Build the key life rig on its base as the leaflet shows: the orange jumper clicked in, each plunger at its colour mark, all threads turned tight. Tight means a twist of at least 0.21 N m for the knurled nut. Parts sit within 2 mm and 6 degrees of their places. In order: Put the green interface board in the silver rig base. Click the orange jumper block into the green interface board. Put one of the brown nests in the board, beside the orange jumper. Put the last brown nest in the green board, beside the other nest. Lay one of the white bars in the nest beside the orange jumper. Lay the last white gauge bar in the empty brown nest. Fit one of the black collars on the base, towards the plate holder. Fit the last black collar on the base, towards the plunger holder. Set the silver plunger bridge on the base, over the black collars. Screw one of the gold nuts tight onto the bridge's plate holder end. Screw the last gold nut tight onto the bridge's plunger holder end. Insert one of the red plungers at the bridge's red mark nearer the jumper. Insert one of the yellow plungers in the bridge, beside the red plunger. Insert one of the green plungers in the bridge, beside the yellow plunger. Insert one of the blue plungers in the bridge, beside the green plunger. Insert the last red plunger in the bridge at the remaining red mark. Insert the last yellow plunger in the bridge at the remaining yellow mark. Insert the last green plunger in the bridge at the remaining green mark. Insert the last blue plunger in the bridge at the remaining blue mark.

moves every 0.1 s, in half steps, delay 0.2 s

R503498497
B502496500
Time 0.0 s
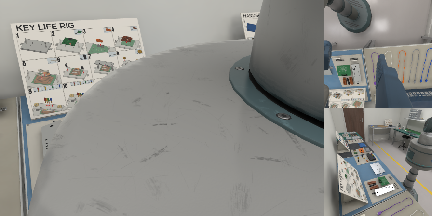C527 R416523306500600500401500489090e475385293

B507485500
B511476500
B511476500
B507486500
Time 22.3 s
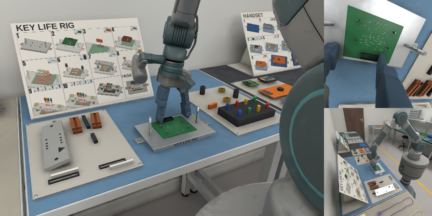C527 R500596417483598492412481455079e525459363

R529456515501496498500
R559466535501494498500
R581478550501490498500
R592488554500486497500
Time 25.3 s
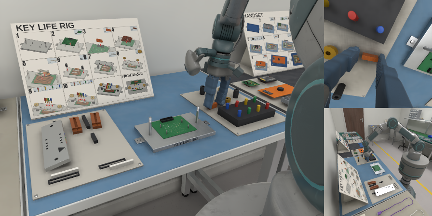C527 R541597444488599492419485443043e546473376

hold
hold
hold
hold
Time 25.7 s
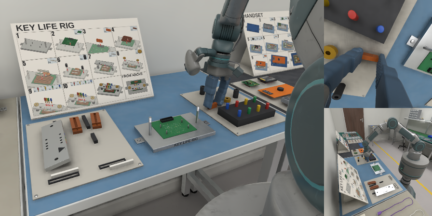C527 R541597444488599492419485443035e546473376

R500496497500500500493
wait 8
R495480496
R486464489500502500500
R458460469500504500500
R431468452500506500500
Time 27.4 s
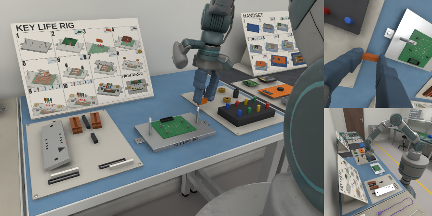C527 R528589435488599493416486447035e539463368

R413496440499508502500
R419502445499506502500
R445514460499504502500
R472522480
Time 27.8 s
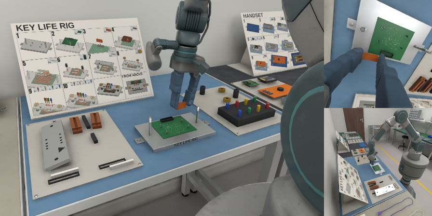C527 R511588424487599494413486452035e529456361

R493516492499502502500
R500504497
hold
hold
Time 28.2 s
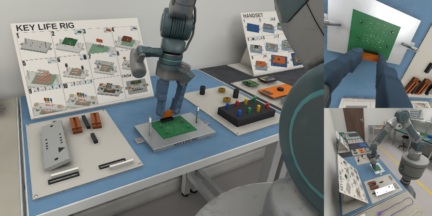C527 R500592418487599493412485455035e524456361

hold
hold
R504498498
hold
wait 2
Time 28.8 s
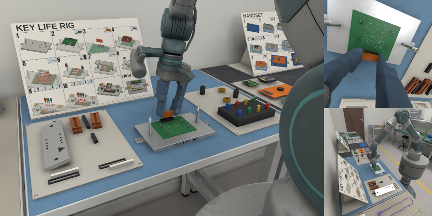C527 R500592417487599493412485455035e524456361

R500502500
R500506500
R500508500
R501508498
R501510498
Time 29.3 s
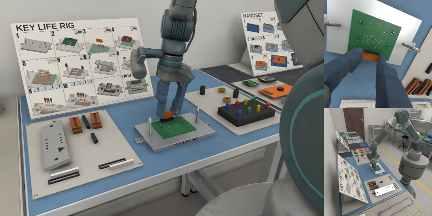C527 R500592418487599493412485455035e524457361

R501510498
R501510498
R501514498
hold
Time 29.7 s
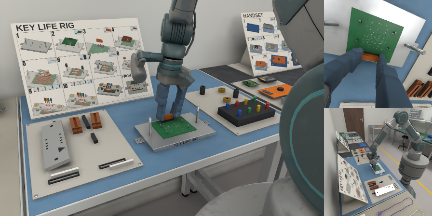C527 R500595418487599493412485455035e524458363

hold
hold
R501502498
R501492498
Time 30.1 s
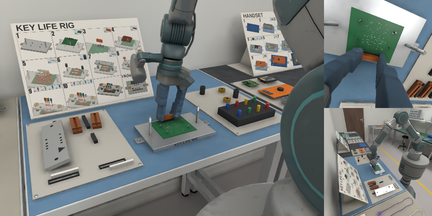C527 R500595418487599493412485455035e524459363

hold
R503492497
hold
hold
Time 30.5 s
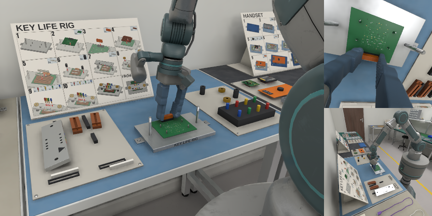C527 R500595418486599493412485455035e524458362

hold
R501500498
R501504498
hold
hold
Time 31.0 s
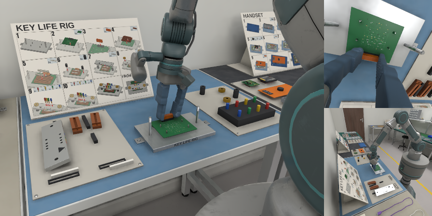C527 R500594418486599493412485455035e524458362

R501498498500500500510
R501498498500500500507
hold
hold
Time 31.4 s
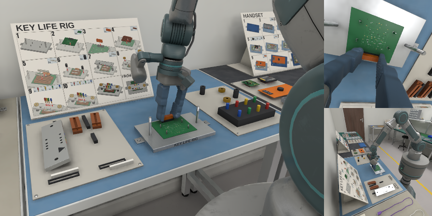C527 R500595418487599493412485455038e524458363

hold
hold
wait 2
R501482498
R493466497500496500539
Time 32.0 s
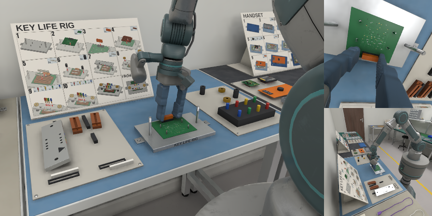C527 R500595418487599493412485455042e524458363

R465464490499480502500
R434472483499462502500
R415482481497446503500
R410488478497436503500
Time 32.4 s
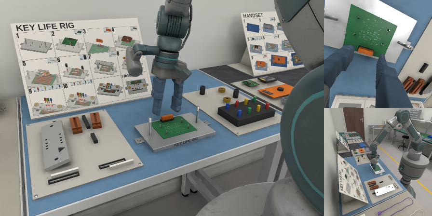C527 R497590417486599492415484450054e523456360

R410494478497430503500
R412494478495428503500
R417496479495428503500
R418498480495430503500
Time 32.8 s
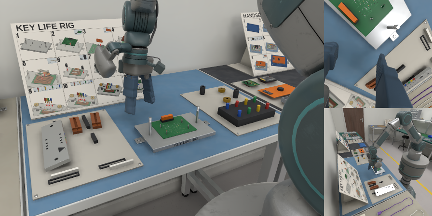C527 R476587412492598484452482414081e512459359

R418500480496430502500
R415502481496432502500
R414504479496436502500
R420508481497446500500
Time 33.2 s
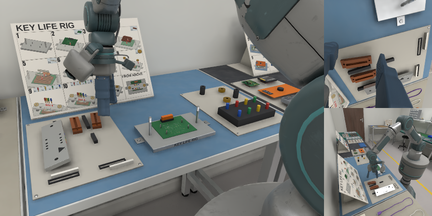C527 R457588408501598479502479402081e499466359

R439510487497462500500
R464512491497476500500
R485508496
R497500497502498501500
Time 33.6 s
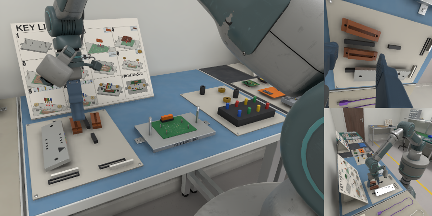C527 R442590405509597478536476410081e487475358

hold
hold
R503510497500500500500
R503522497
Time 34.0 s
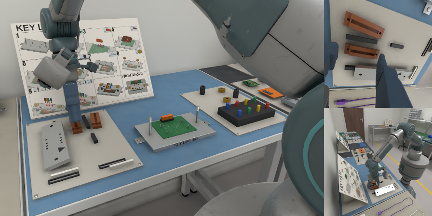C527 R440591405509597478539476411081e486477357

R501526498
R500520500
R500512500
R502504501
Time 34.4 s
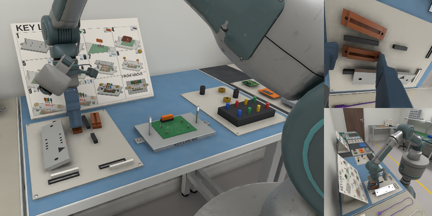C527 R440595405510597478539476411081e485479358

hold
hold
R501496498500500500487
hold
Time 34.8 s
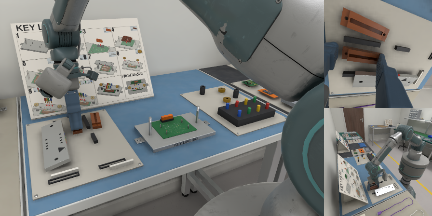C527 R440597405510597478539476411081e484480359

hold
hold
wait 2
R504478498500502500500
R513460497500508500500
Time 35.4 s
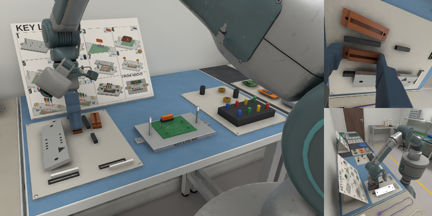C527 R440597405510597478539476411073e484481359

R538448500502526501500
R568450501500542500500
R590456503499556502500
R596466503500566500500
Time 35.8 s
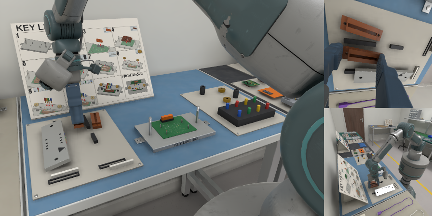C527 R442592405509597478535476409073e488475358

R597474504500572500500
R596478503498572499500
R596484506498572499500
R596488506500572500500
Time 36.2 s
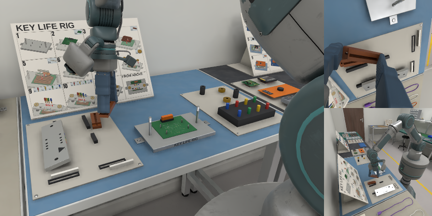C527 R463583406496597477486476404073e503461357

R599496505500572500500
R601504505501570498500
R596520506501560498500
R580532506501550498500
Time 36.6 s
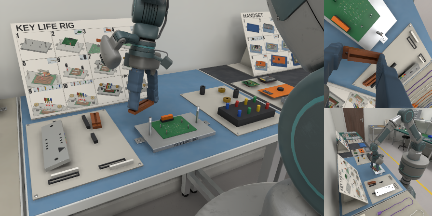C527 R483582408483597481438475426073e518453355

R550538502500532500500
R521536499501516498500
R504522498501506498500
hold
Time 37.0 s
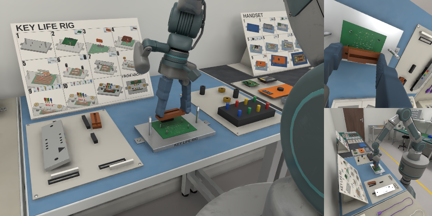C527 R500588409477597488415475454073e527452357

hold
hold
R500500500
R499506502
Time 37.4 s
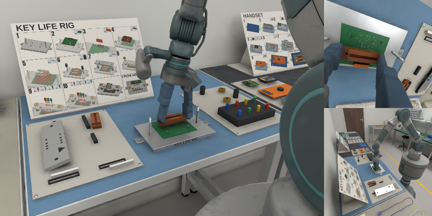C527 R501591409478597489414475456073e527454359

R499512502
R500514500
R501508498
R501502498503500500500
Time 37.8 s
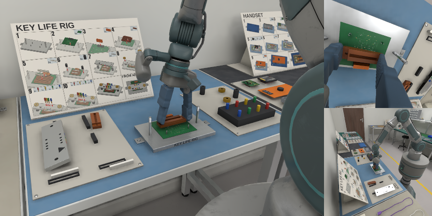C527 R500593409478597489414475456073e527455360

hold
hold
R500496497500500500510
R500496497500500500506
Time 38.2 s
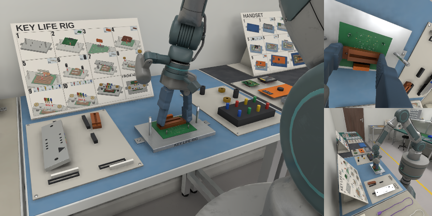C527 R500594410478597490414476456073e527455360

hold
R501498498
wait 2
R496482499500496500500
R484466497500488500500
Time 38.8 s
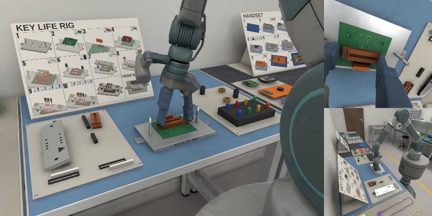C527 R500594409478597490414476456079e527455360

R456462500500468500503
R429470502500448500503
R418480503498436499500
R421484503500430500500
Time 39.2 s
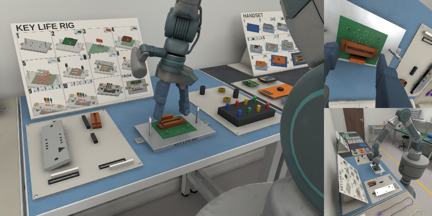C527 R496589410479597488419476446080e524454358

R426488502499426502500
R428492503499426502500
R426496502500428500500
R425498504500428500500
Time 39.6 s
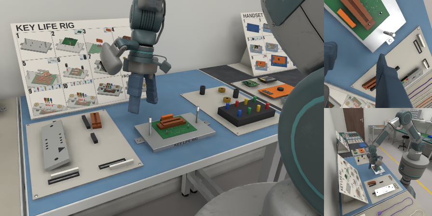C527 R481586410487597480450477417082e513459359

R422506504500432500500
R427514505500438500500
R446522503500454500500
R470524502500472503500
